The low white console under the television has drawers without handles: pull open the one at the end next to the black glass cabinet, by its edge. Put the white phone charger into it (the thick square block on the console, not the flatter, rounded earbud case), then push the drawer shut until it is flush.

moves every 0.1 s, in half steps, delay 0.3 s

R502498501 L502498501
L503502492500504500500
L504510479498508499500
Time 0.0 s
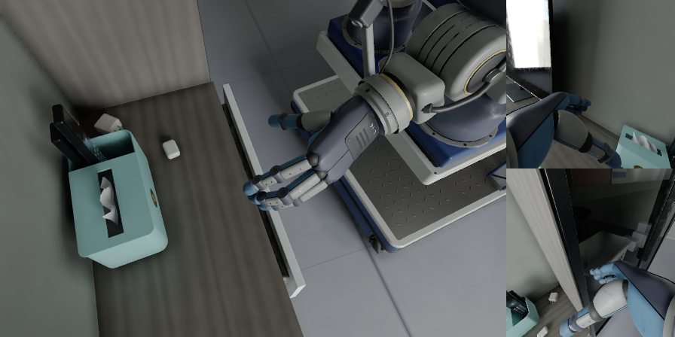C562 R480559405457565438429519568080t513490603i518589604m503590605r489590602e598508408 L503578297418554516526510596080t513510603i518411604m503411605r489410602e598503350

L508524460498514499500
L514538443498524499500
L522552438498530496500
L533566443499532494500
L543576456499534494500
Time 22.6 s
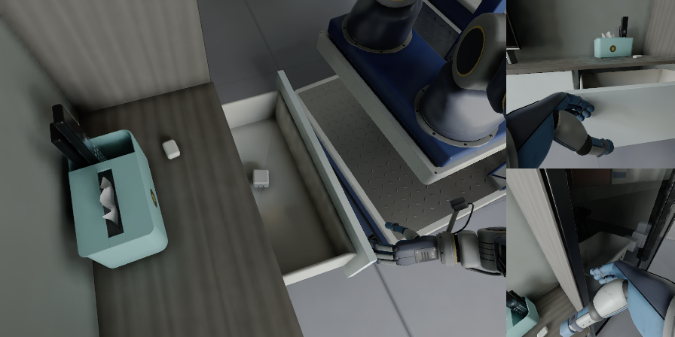C562 R480559405457565438429519568080t513490603i518589604m503590605r489590602e598507408 L564676302453566558583511554053t512494605i517427606m504430606r489427602e587574265

L404498469
L412498471m500496499e445488520
L428498476
L442498480m500496500
L456498484
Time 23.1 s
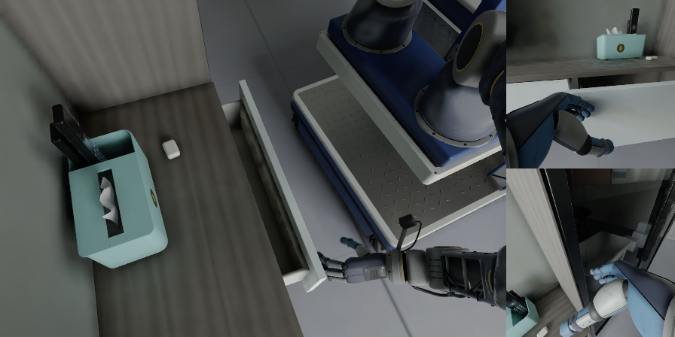C562 R480559405457565438429519568080t513490603i518589604m503590605r489590602e598507408 L537676293454566559583510554054t512494605i517427606m503428605r489427602e572570270

L467498489
L473498490
L476496492
L484498495m500501501
L490498496
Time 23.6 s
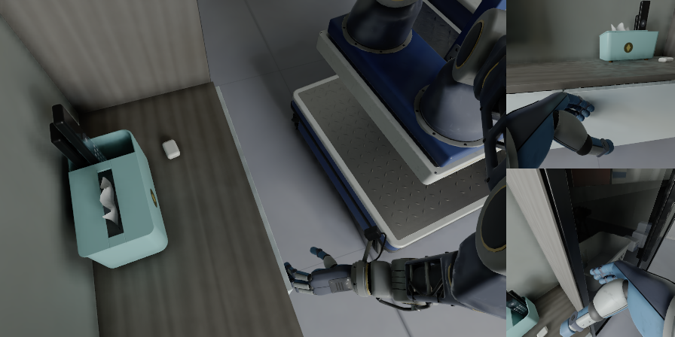C562 R480559405457565438429519568080t513490603i518589604m503590605r489590602e598507408 L524676289454566559583510554055t512494605i517427606m503426605r489427602e566569272

Lm500499500
L494500501500500500500
hold
Lm500496500
L499498502t500506500i500494500m500488500r500494500
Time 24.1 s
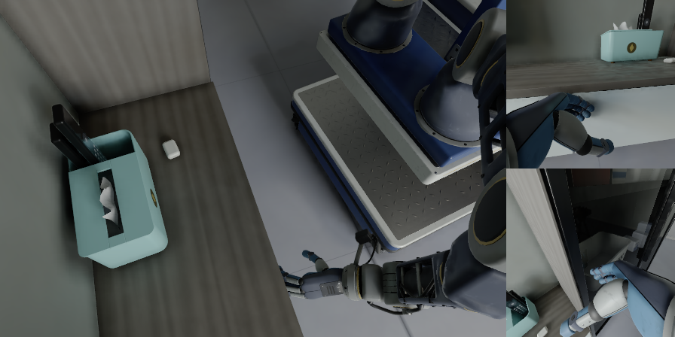C562 R480559405457565438429519568080t513490603i518589604m503590605r489590602e598507408 L521676287453567558583511555053t512494605i517427606m503430606r489427602e565569272

L513494506t500516499i500484499m500477499r500486500
L532488513m500473497
L558478520m501475495r500492500
L579474525m500491498r500495500
L585472527m500504502
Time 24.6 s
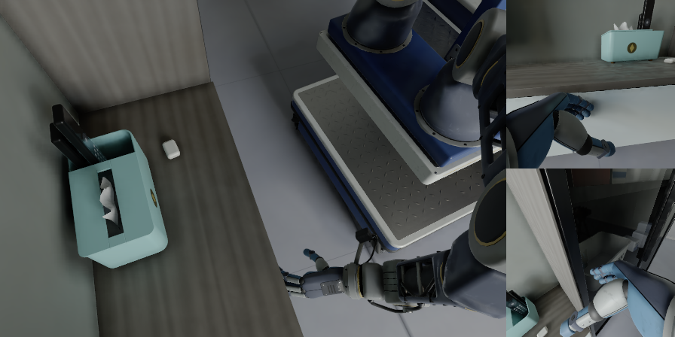C562 R480559405457565438429519568080t513490603i518589604m503590605r489590602e598507408 L522675288453566558583511555066t512501605i518420606m503423606r489420603e566569272

L581472529t500501500m500509503
L565478524e531486496
L547484515e520492498
L524492508
L508496503
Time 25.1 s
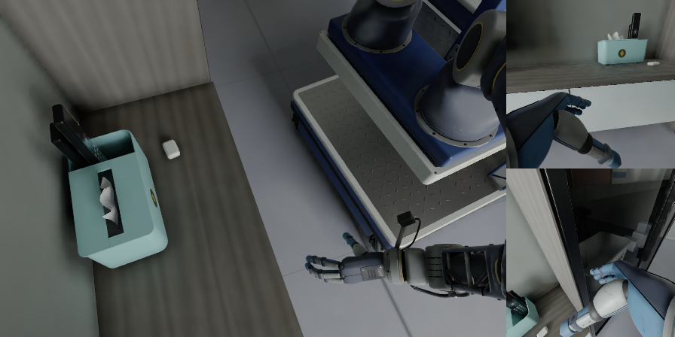C562 R480559405457565438429519568080t513490603i518589604m503590605r489590602e598507408 L543668295453567558583511555080t512511603i518411604m503408605r489410603e577563270

hold
L500498500
hold
hold
hold
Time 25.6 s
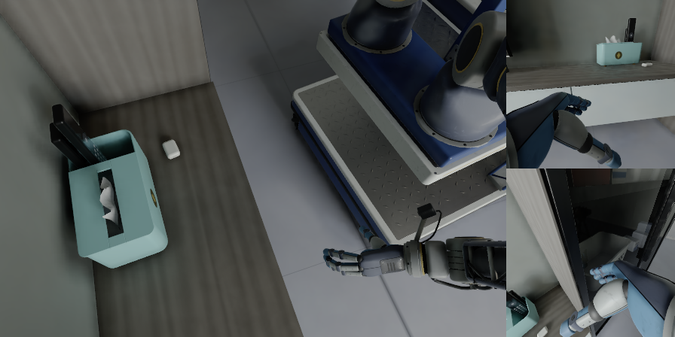C562 R480559405457565438429519568080t513490603i518589604m503590605r489590602e598508408 L547667296453567558583510555080t512510603i518411604m504410605r489410603e579562270

hold
hold
hold
hold
hold
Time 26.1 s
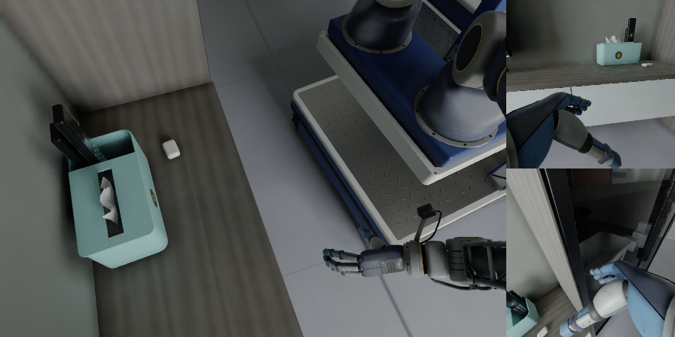C562 R480559405457565438429519568080t513490603i518589604m503590605r489590602e598508408 L547667296453567558583510555080t512510603i518411604m504410605r489410603e579562270

hold
hold
hold
hold
hold
